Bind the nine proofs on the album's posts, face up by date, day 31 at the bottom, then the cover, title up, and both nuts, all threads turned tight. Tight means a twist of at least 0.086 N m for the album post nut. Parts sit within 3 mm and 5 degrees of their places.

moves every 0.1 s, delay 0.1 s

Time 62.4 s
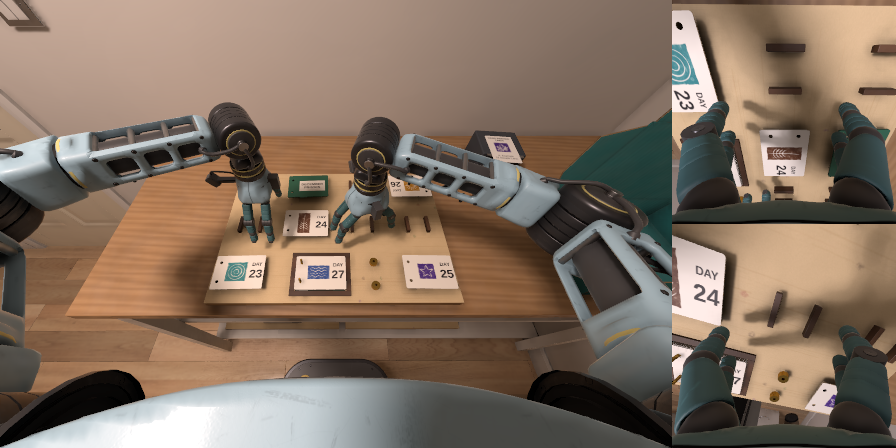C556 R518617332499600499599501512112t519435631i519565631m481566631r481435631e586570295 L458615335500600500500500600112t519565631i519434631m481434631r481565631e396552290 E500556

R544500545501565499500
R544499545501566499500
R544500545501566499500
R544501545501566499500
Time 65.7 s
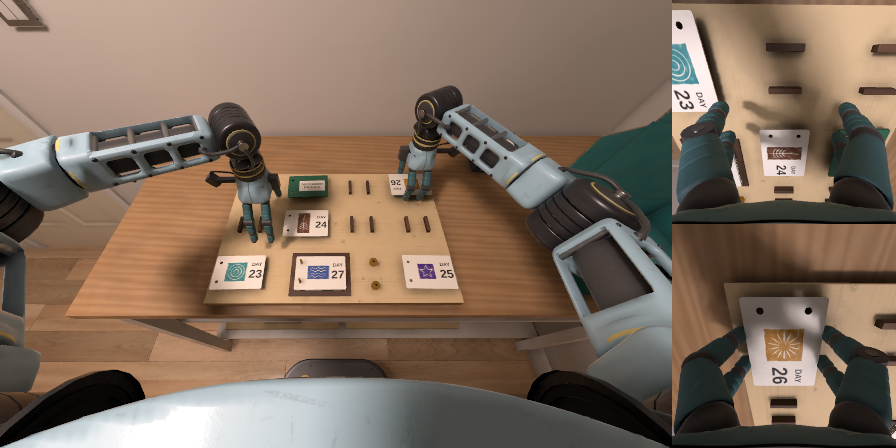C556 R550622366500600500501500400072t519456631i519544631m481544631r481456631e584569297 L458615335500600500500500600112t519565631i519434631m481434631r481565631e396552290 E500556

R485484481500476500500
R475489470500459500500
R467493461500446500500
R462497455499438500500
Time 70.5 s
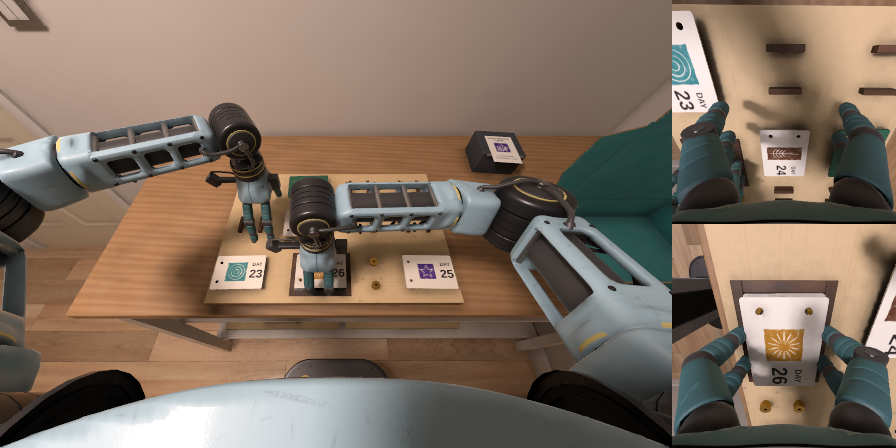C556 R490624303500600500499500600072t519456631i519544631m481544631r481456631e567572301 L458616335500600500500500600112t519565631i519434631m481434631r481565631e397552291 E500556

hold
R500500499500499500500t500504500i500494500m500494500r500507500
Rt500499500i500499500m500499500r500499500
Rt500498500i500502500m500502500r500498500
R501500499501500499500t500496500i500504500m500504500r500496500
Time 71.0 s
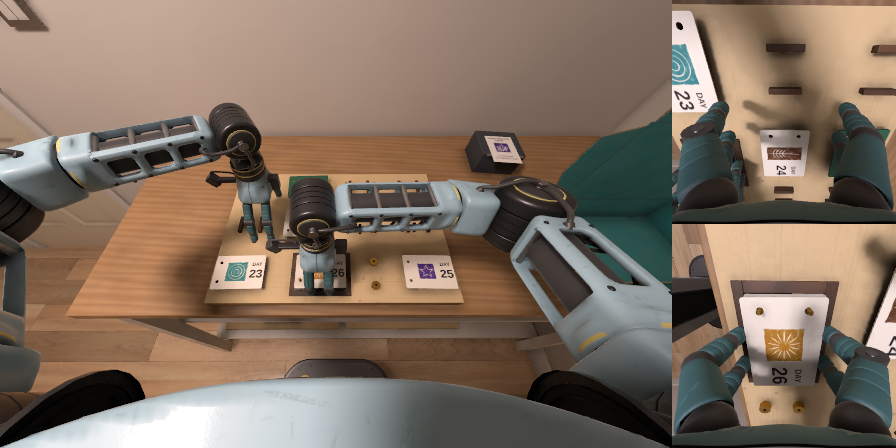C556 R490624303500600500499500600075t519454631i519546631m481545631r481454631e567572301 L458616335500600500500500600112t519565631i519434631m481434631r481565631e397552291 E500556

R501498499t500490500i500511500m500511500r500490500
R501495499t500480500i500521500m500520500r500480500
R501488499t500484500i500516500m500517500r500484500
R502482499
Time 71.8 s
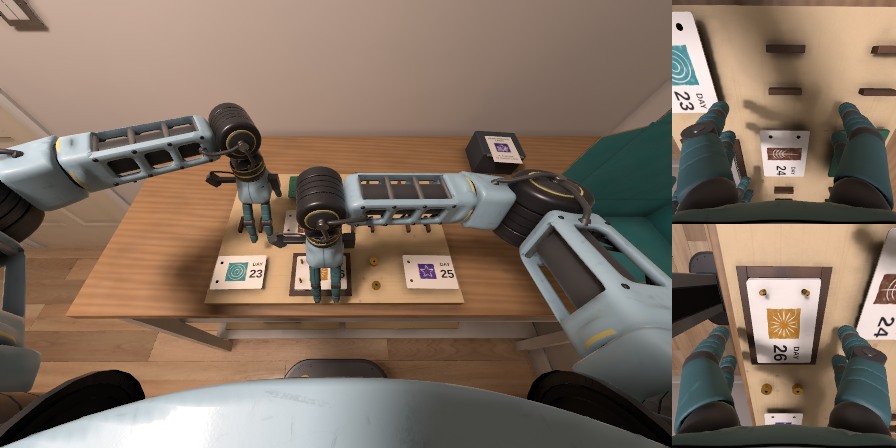C556 R497618303500600501499499600112t519435631i519565632m481565631r481435631e574569300 L458616335500600500500500600112t519565631i519434631m481434631r481565631e397552291 E500556

R566498499
R569500499499500500500
R570500499
R570500499
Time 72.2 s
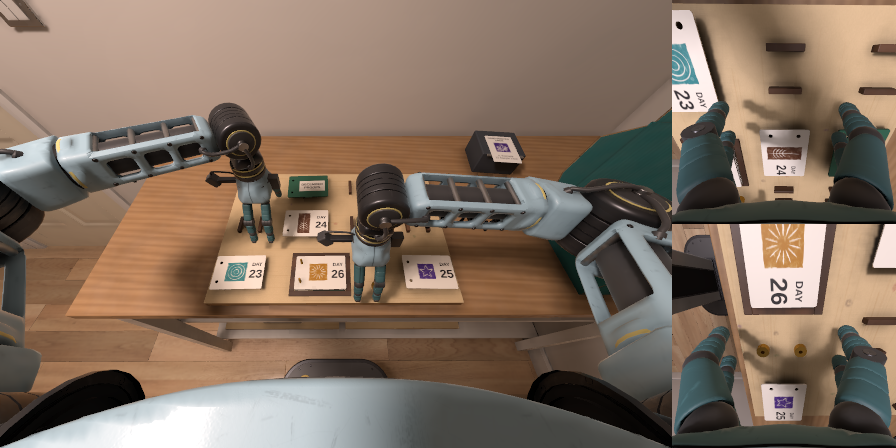C556 R519618303499600501499499600112t519435631i519565632m481565631r481435631e595567291 L458616335500600500500500600112t519565631i519434631m481434631r481565631e396552290 E500556

R569502499
R568504499
R559504498
R547502498
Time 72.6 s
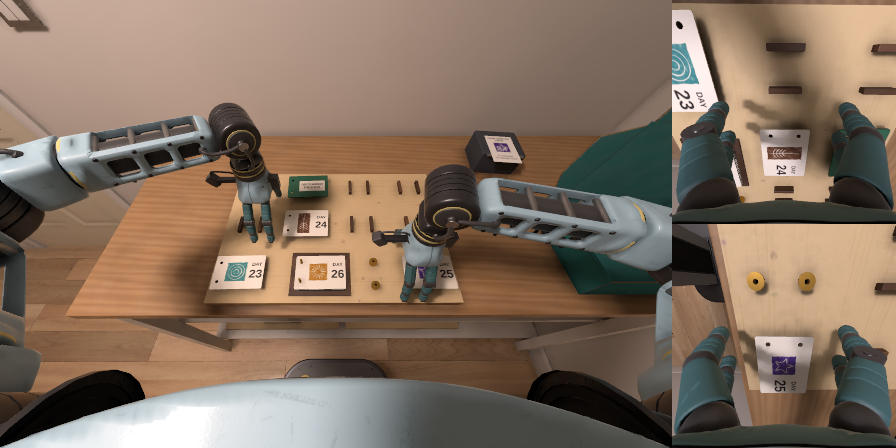C556 R542618303499600501499499600112t519435631i519565632m481565631r481435631e613562274 L458616335500600500500500600112t519565631i519434631m481434631r481565631e396552291 E500556

R531501499
R518502500
R508502500
hold
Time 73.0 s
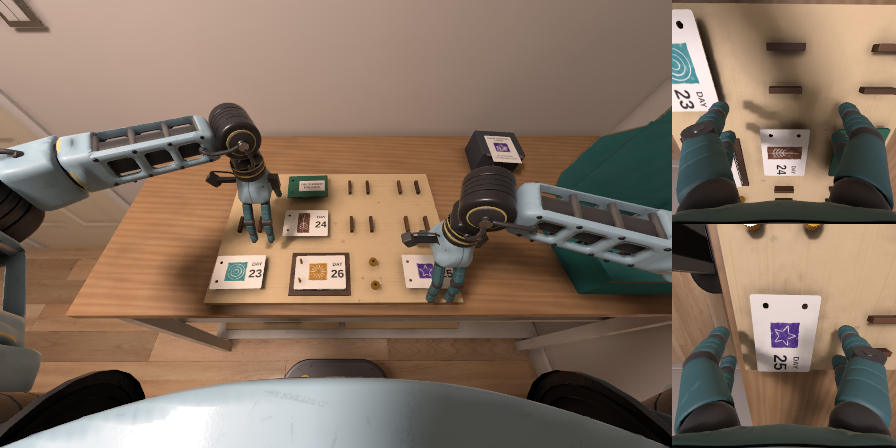C556 R550619303500600501499499600112t519435631i519565632m481565631r481435631e618560267 L458616335500600500500500600112t519565631i519434631m481434631r481565631e396552291 E500556

R501500499
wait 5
R499500499
hold
hold
R499499499
hold
hold
R499508499500502500500t500512500i500489499m500488500r500511500
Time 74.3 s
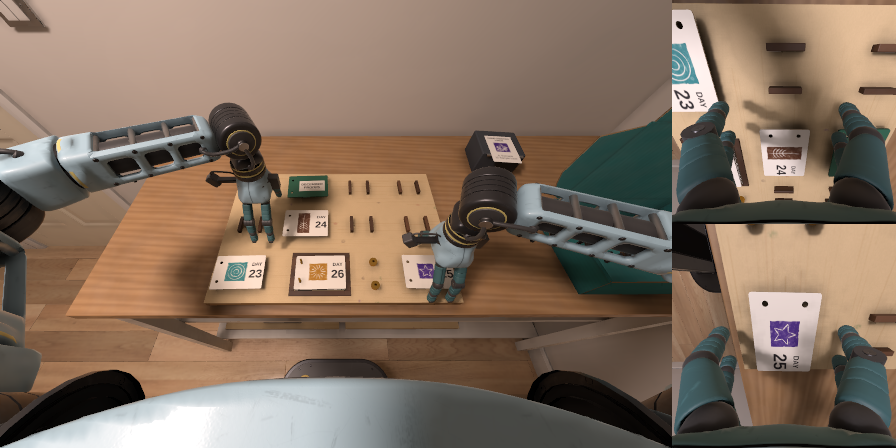C556 R550619303500600500499500600112t519435631i519565632m481565631r481435631e618560267 L458616335499600500500500600112t519565631i519434631m481434631r481565631e396552291 E500556

R498515499500503500500r500512500
R498517499500503500500t500511499i500490499m500488500
R499513500t500510499i500489499m500489499r500510499
Rt500511500i500488500m500489500r500510500
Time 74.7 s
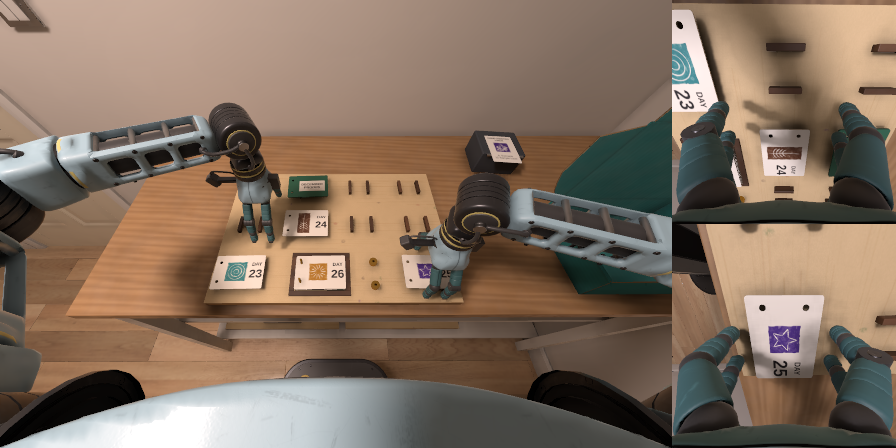C556 R550624303500600500502500600090t519448631i519554631m481553631r481446632e617562268 L458616335499600500500500600112t519565631i519434631m481434631r481565631e396552291 E500556

Rt500505500i500494500m500495500r500510500
Rt500505500i500494500m500495500r500505500
Rt500501500i500499500m500499500r500499500
Rt500504500i500493500m500493500r500504500
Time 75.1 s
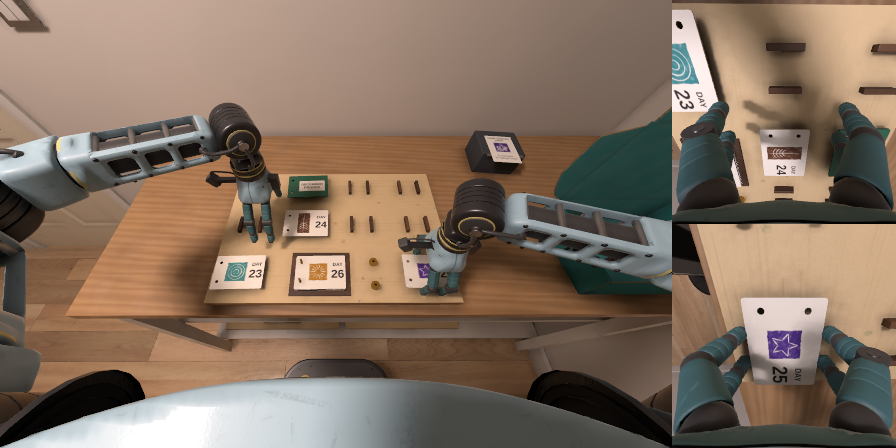C556 R550625303500600500502500600075t519455631i519546631m481546631r481454631e617563268 L458616335499600500500500600112t519565631i519434631m481434631r481565631e396552291 E500556

Rt500507500i500488500m500488500r500510500
R500497499t500510500i500484500m500484500r500515500
R500494499m500486500
R499488499i500486500
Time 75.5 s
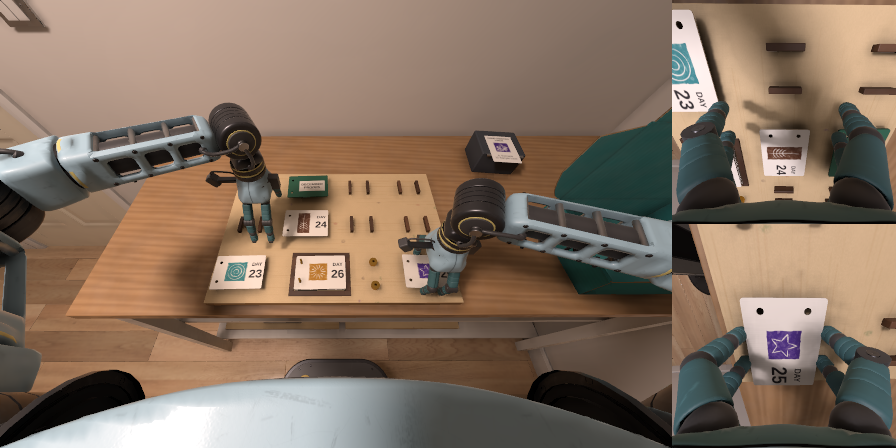C556 R550624303500600500502500600073t519455631i519544631m481544631r481455631e617562267 L458616335499600500500500600112t519565631i519434631m481434631r481565631e396552291 E500556

R497483499
R485482499
R470484499
R450489500
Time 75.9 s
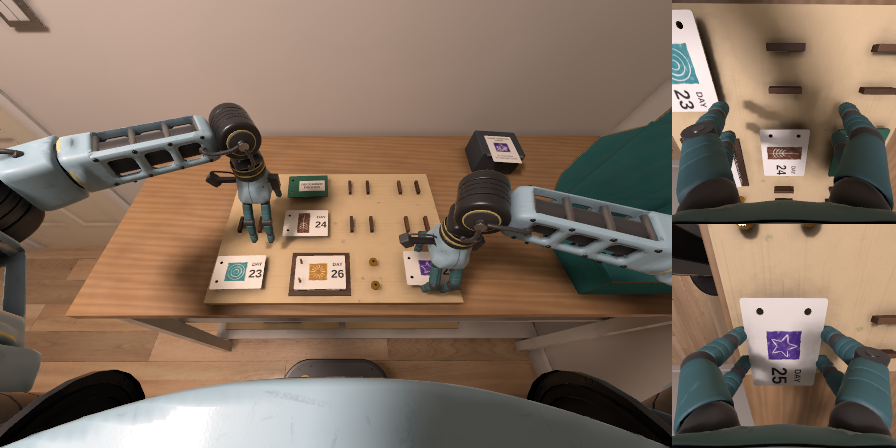C556 R547619303500600500502500600073t519456631i519544631m481544631r481455631e615562271 L458615335499600500500500600112t519565631i519434631m481434631r481565631e396552291 E500556

R435493499
R425496499
R421498499
R420499499500499501500
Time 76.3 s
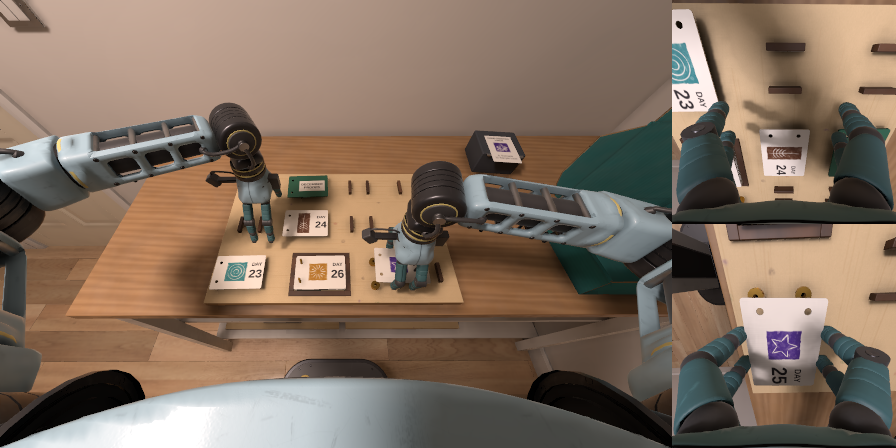C556 R526617303501600500502500600073t519456631i519544631m481544631r481455631e597567289 L458616335499600500500500600112t519565631i519434631m481434631r481565631e396552291 E500556

R423500498
R433503498501499501500
R447505498
R465506499
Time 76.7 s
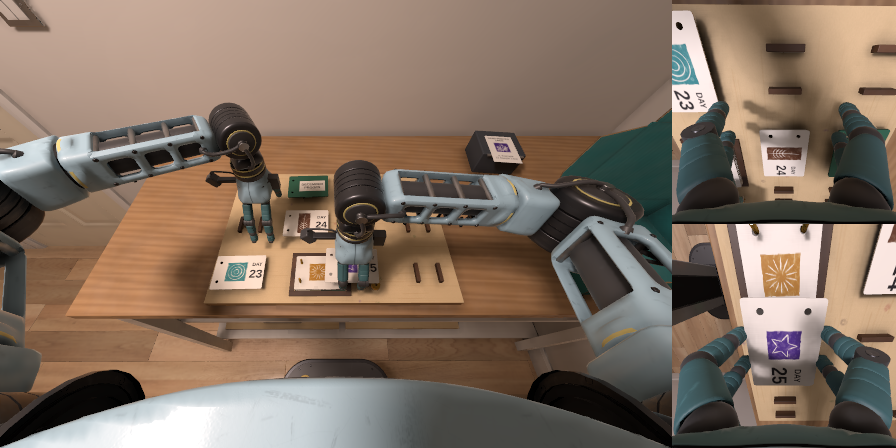C556 R502618303501600500502500600072t519456631i519544631m481544631r481455631e575569300 L458616335499600500500500600112t519565631i519434631m481434631r481565631e397552291 E500556

R480505499
R491503500
hold
hold
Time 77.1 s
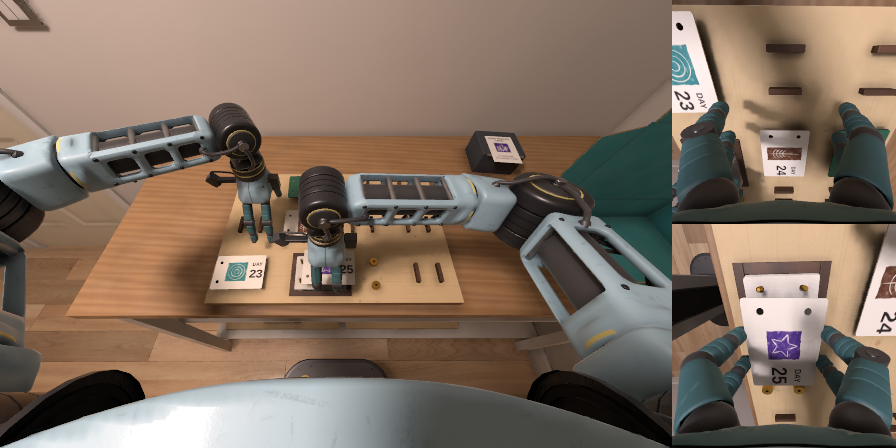C556 R494619303500600500501500600072t519456631i519544631m481544631r481455631e570570301 L458616335500600500500500600112t519565631i519434631m481434631r481565631e397552291 E500556

R501500499
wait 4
R502500499
hold
hold
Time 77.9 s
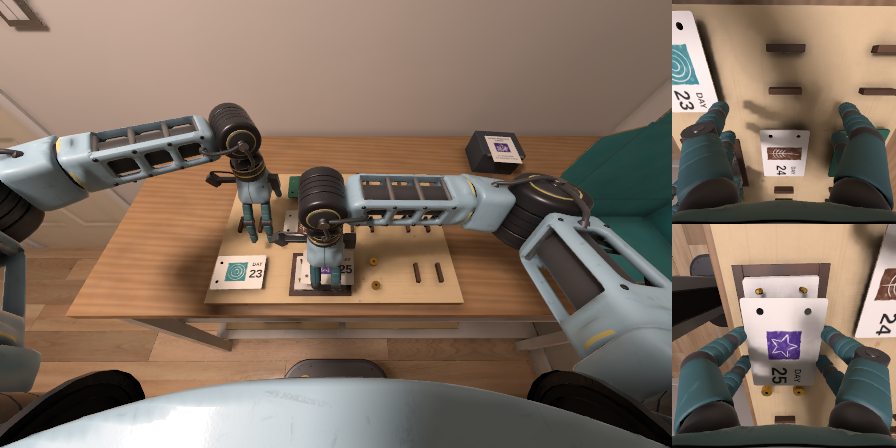C556 R494619303500600500501500600072t519456631i519544631m481544631r481455631e570570301 L458616335500600500500500600112t519565631i519434631m481434631r481565631e397552291 E500556

hold
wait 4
R494500498500499500500
R488501498500498500500
R486502498
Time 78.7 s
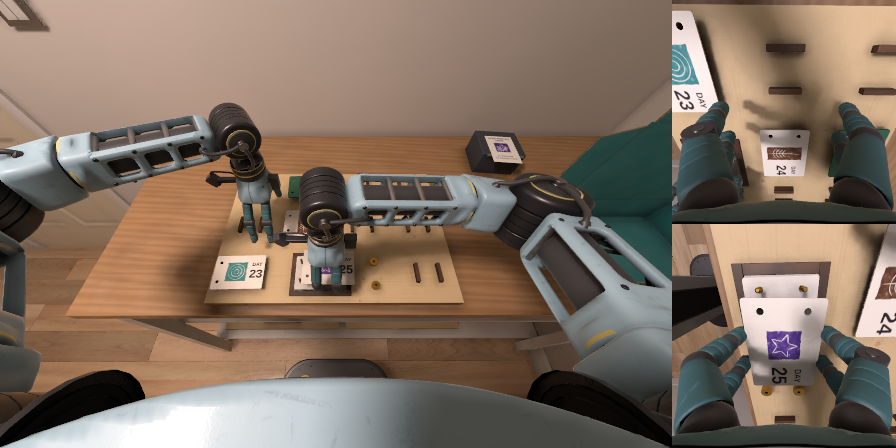C556 R493619303500600500501500600072t519456631i519544631m481544631r481455631e568570301 L458616335500600500500500600112t519565631i519434631m481434631r481565631e396552291 E500556

R490503499500498500500
R495503499
R499504499
R500504499
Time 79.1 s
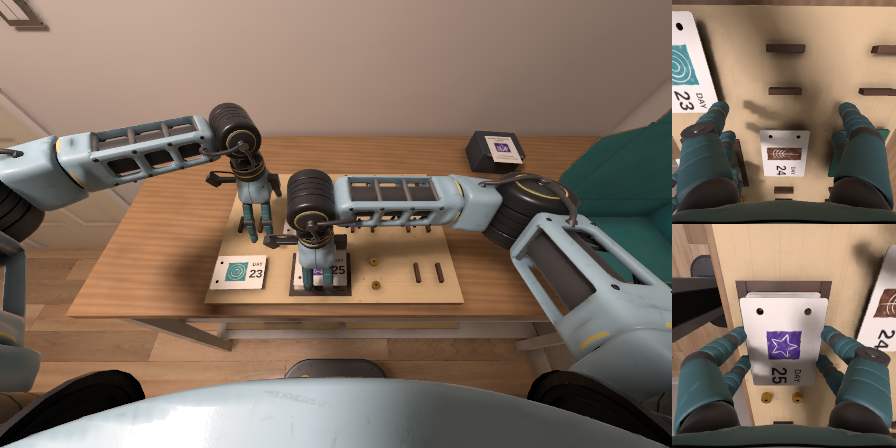C556 R490621303500600500499500600072t519456631i519544631m481544631r481455631e566571301 L458616335500600500500500600112t519565631i519434631m481434631r481565631e397552291 E500556

R501504499
R501505499
R501506499
R501506499
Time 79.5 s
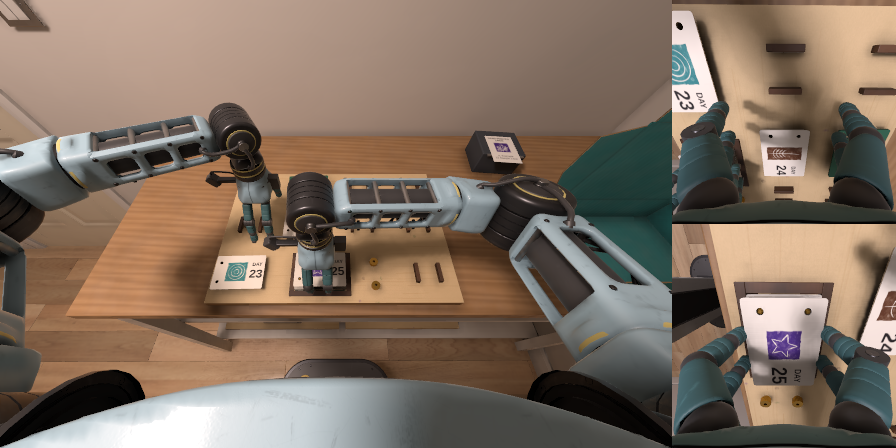C556 R490622303500600500499500600072t519456631i519544631m481544631r481455631e566571301 L458616335500600500500500600112t519565631i519434631m481434631r481565631e397552291 E500556

R501505499
hold
hold
hold
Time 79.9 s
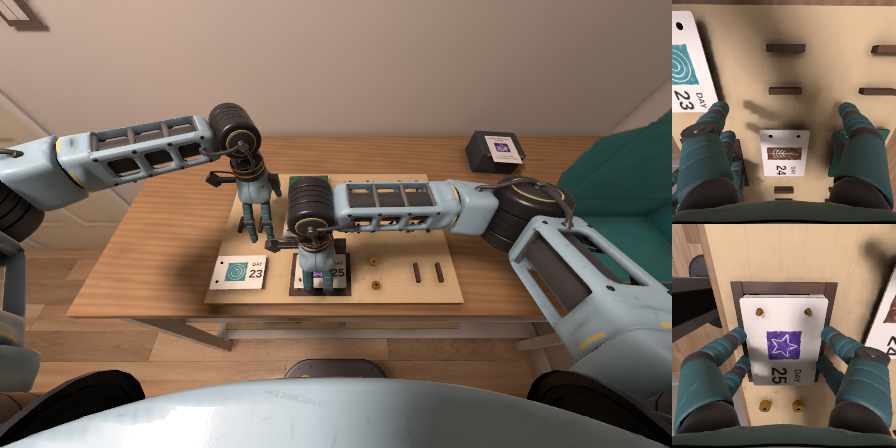C556 R490624303500600500499500600073t519456631i519544631m481544631r481455631e566572301 L458616335500600500500500600112t519565631i519434631m481434631r481565631e397552291 E500556

Rt500507500i500490500m500490500r500510500
R500500499500499500500t500502500i500497500m500497500r500503500
Rt500499500i500501500m500501500r500499500
R500499499500500500500t500497500i500503500m500503500r500497500
R501498499t500495500i500505500m500505500r500495500
R501495499t500483500i500517500m500517500r500483500 L502500499
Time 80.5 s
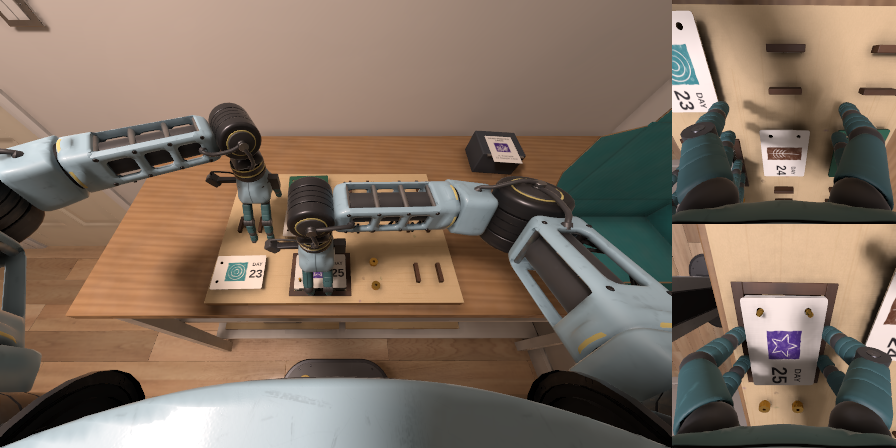C556 R490624303500600500498500600077t519453631i519547631m481546631r481453631e566572301 L458616335500600500500500600112t519565631i519434631m481434631r481565631e397552291 E500556

R501488499i500518500m500519500r500482500 L511501499
R503482499t500488500m500515500 L524503499
R514481501t500494500 L539506499
R529485503500498500500i500502500m500502500r500498500 L550508499
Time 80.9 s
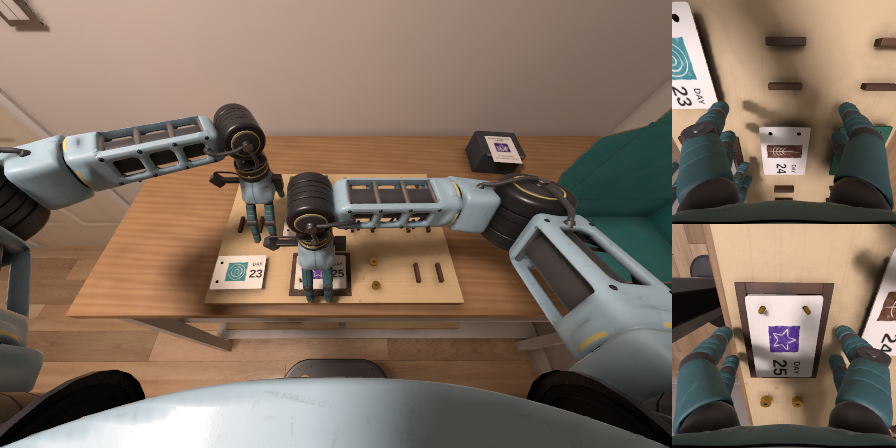C556 R490620303500600500499500600111t519437631i519564631m481564631r481435631e567570301 L462616335500600500500500600112t519565631i519434631m481434631r481565631e401553294 E500556

R549489505500497500500t500499500 L550507499
R563492507500496500500 L542505499
R572493507500495500500 L528503498
R574493508500495500500 L517502498
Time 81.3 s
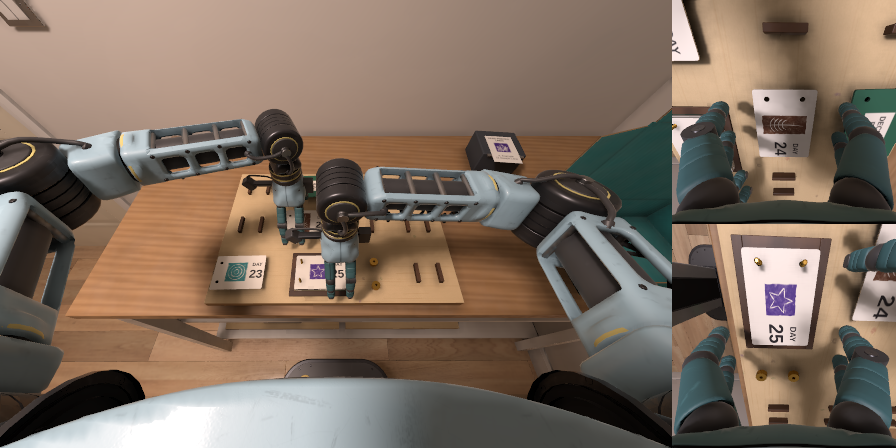C556 R506616305500600500495500600112t519435631i519565631m481566631r481434631e585567297 L477619335499600500500500600112t519565631i519434631m481434631r481565631e411554299 E500556

R574494508499495499500
R572494508499495499500
R563495507499496499500
R550496505500497499500
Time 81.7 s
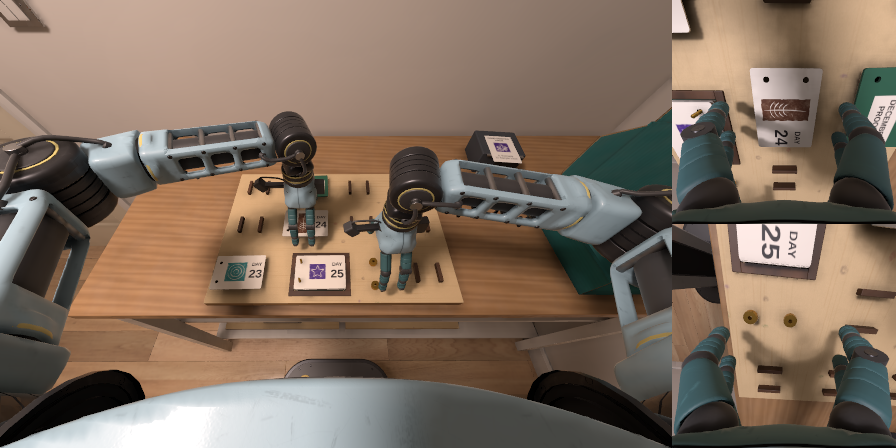C556 R530614308499600500489500599112t519435631i519565631m481566631r481434631e605563283 L480619335499600500500500600112t519565631i519434631m481434631r481565631e413555300 E500556

R534497503500498499500
R520498501
R509499500
hold
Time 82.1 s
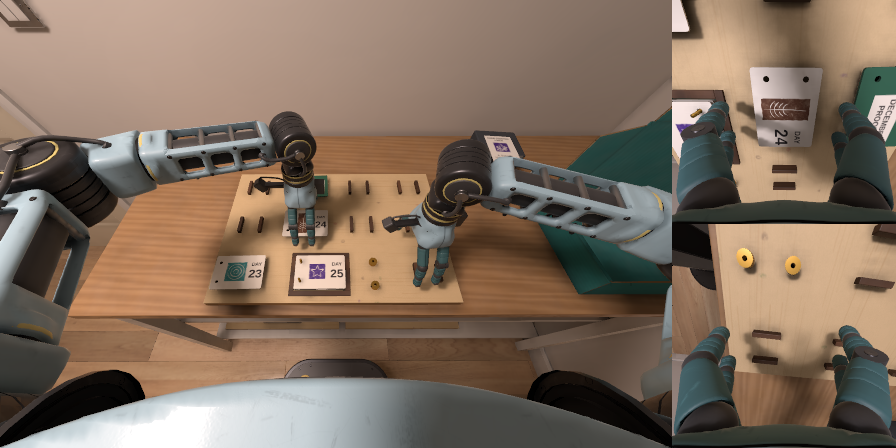C556 R542613309499600500487500599112t519435631i519565631m481566631r481434631e611561277 L480619335499600500500500600112t519565631i519434631m481434631r481565631e413555300 E500556

hold
L500500499
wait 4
R499499499 L498499499
hold
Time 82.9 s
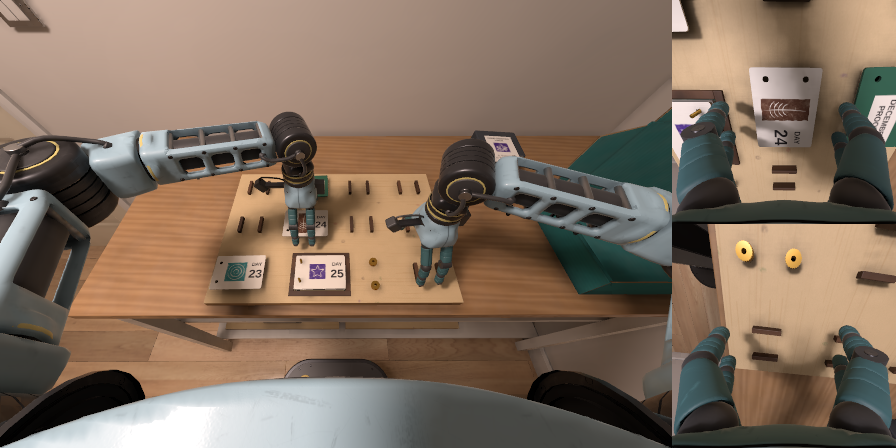C556 R542613309500600500487500599112t519435631i519565631m481566631r481434631e611561277 L480619335499600500500500600112t519565631i519434631m481434631r481565631e413555300 E500556

hold
hold
R499500499
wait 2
L499508500500500499500t500489500i500511500m500511500r500487500
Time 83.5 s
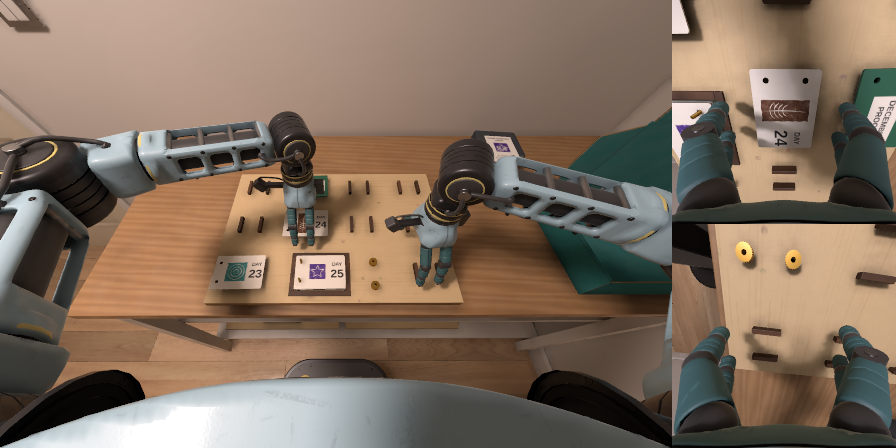C556 R542613309500600500487500599112t519435631i519565631m481566631r481434631e611561277 L480619335499600500500500600112t519565631i519434631m481434631r481565631e413555300 E500556

L499516500
L499518500t500489499i500511499m500510499r500488500
L499513500t500490499i500510499m500510499r500489500
L499507499t500489500i500511500m500510500r500489500
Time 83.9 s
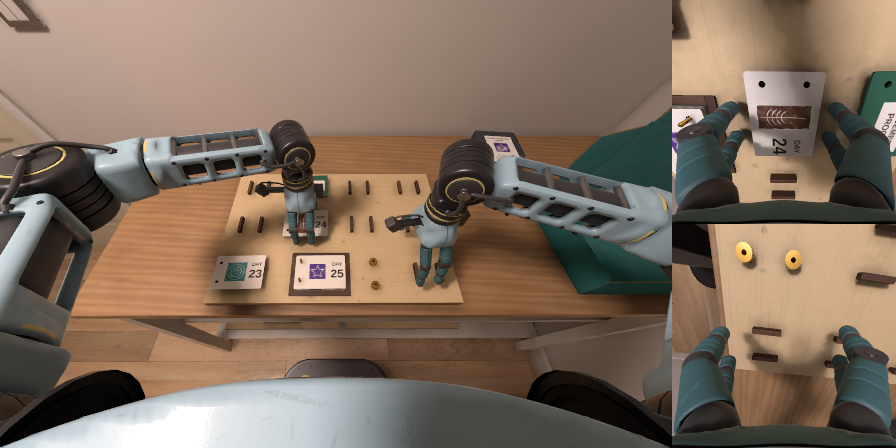C556 R542613309500600500487500599112t519435631i519565631m481566631r481434631e611561277 L480624335500600500500500600088t519552631i519447631m481447631r481551631e413557300 E500556

Lt500495500i500510500m500511500r500495500
Lt500495500i500505500m500505500r500496500
Lt500497500i500500499m500504500r500500499
Li500503500r500494500
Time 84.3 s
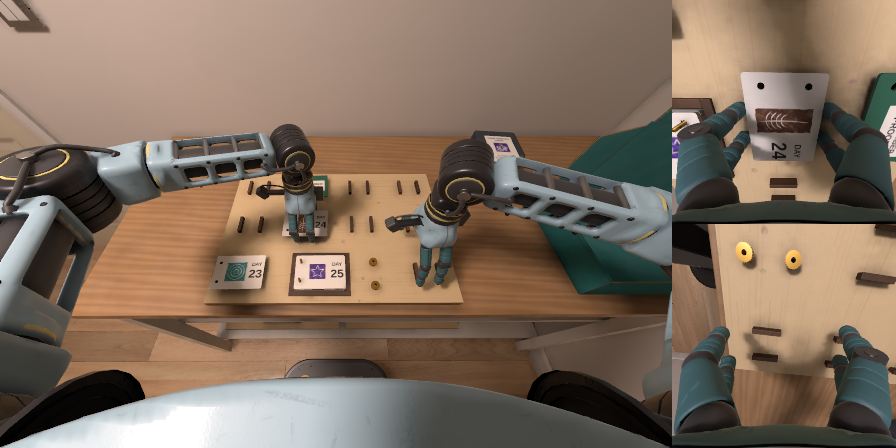C556 R542613309500600500487500599112t519435631i519565631m481566631r481434631e611561277 L480625335500600500500500600075t519545631i519454631m481454631r481546631e413558300 E500556

Lt500494500i500510500m500509500r500489500
L500497499t500491500i500516500m500514500r500484500
L500494499r500486500
L500487499
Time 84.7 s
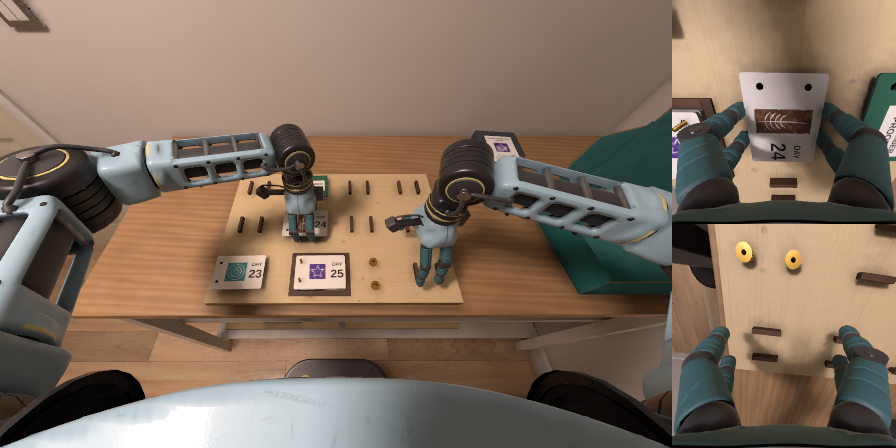C556 R542613309500600500487500599112t519435631i519565631m481566631r481434631e611561277 L480625335500600500500500600072t519544631i519455631m481455631r481543631e413557300 E500556

L500482497
L504481488
L509485476e498490500
L517489461
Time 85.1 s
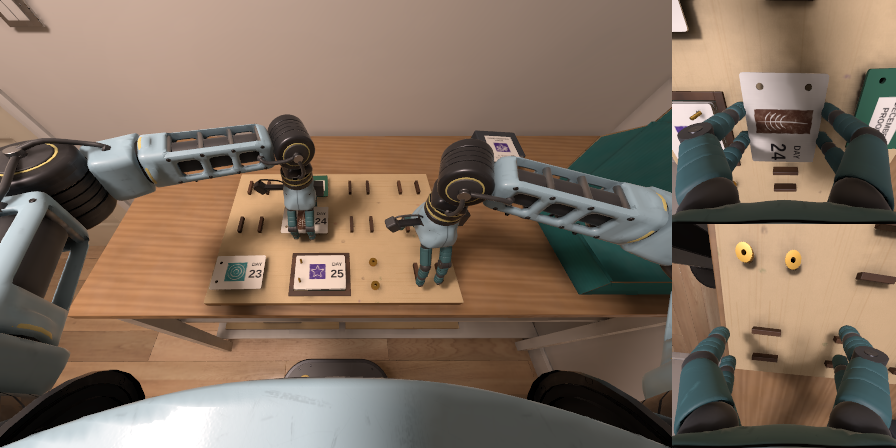C556 R542613309500600500487500599112t519435631i519565631m481566631r481434631e611561277 L481619332500600500500500600072t519544631i519455631m481455631r481543631e412555300 E500556

L522494450
L525496442
L525499441
L522502448
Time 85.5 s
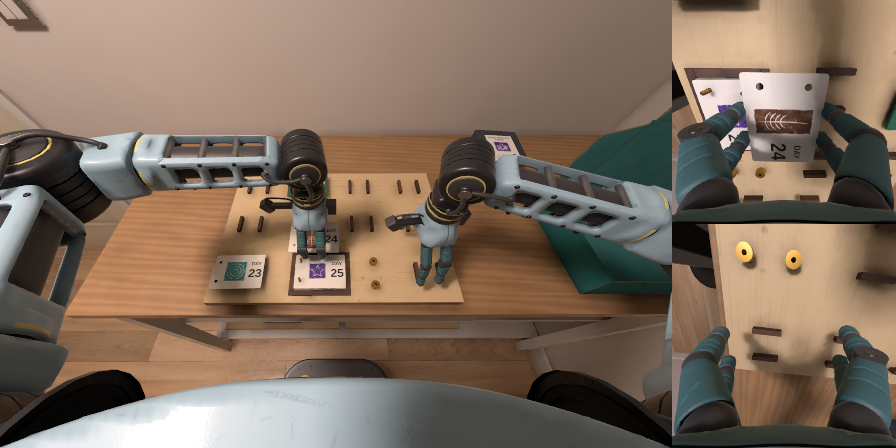C556 R542613309500600500487500599112t519435631i519565631m481566631r481434631e611561277 L489617315500600501500499600072t519544631i519455631m481455631r481543631e414553301 E500556

L518505458
L512506471
L507505482
L503503491
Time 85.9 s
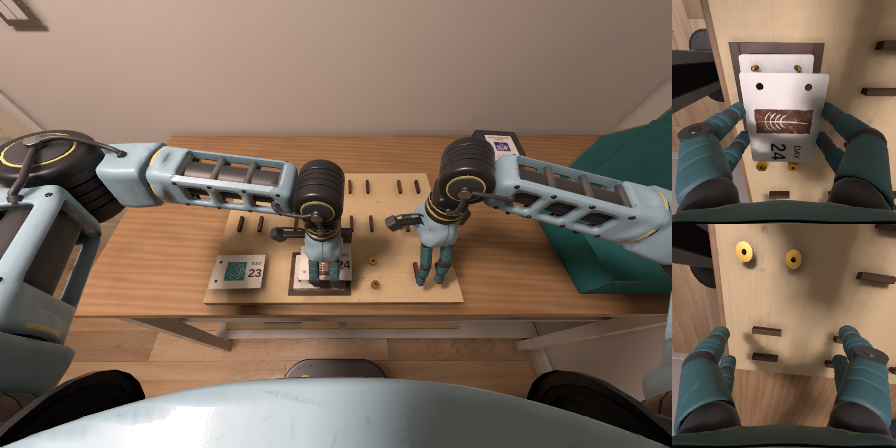C556 R542613309500600500487500599112t519435631i519565631m481566631r481434631e611561277 L494618304500600500500500600072t519544631i519455631m481455631r481543631e418554302 E500556

hold
hold
hold
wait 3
L493502500
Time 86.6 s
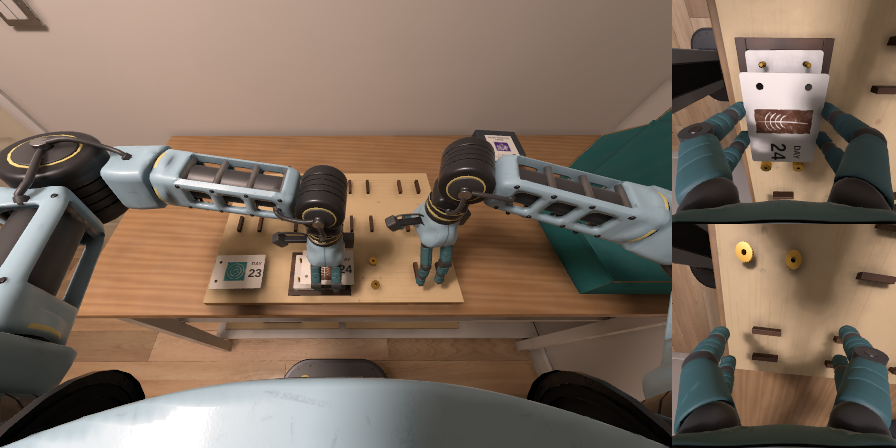C556 R542613309500600500487500599112t519435631i519565631m481566631r481434631e611561277 L494619303500600500500500600072t519544631i519455631m481455631r481543631e418555302 E500556

L488503500
L486504500500499500500
L489504499
L493504499
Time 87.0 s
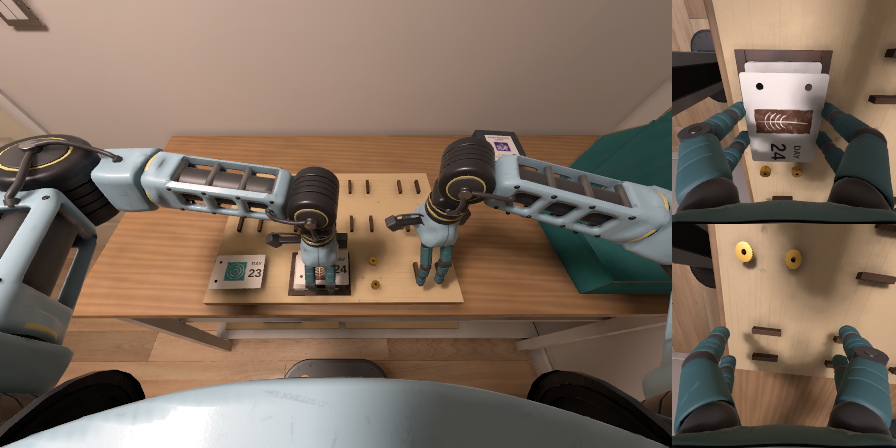C556 R542613309500600500487500599112t519435631i519565631m481566631r481434631e611561277 L490620303500600500500500600072t519544631i519455631m481455631r481543631e415555301 E500556

L497504499
L499504499
L500504499
L499504499
